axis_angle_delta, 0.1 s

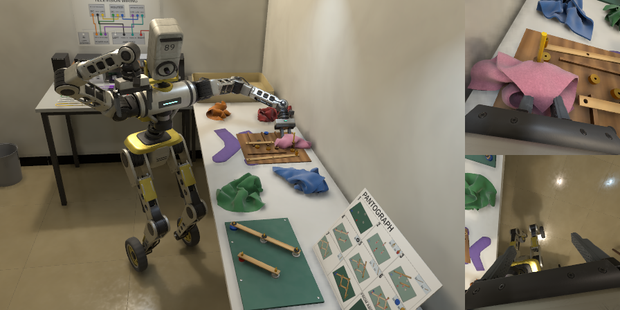R 331 -269 421, 0 0 -100, 0 -100 0, 110. L 310 606 26, 65 -34 -68, -46 -89 0, 27. Base. Camera 1547 -787 999, -67 55 -51, 61 79 5

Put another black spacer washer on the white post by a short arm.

right position: 0.0 0.0 0.0
left position: 0.1 0.0 -0.3
base: 0.0 0.0 0.0
